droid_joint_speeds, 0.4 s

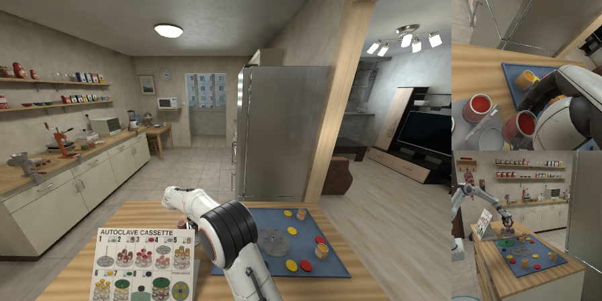R joints -37 39 79 -63 74 82, 676 303 132, 0 0 -100, 71 -71 0, 45, tips 21 33 176, 34 99 178, 9 99 177, -14 60 80, -31 60 73. Torso joints 574. Base. Camera 35 158 819, 93 0 -37, 0 -100 0

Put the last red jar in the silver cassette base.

[-0.06, 0.17, -0.06, -0.01, -0.07, 0.14, 0.78, 0.000, 0.000, 0.000, 0.000, 0.000, 0.000, 0.000, 0.000, 0.000, 0.000, 0.000, 0.000, 0.000, 0.000, 0.000, 0.000, 0.000, 0.000, 0.000]
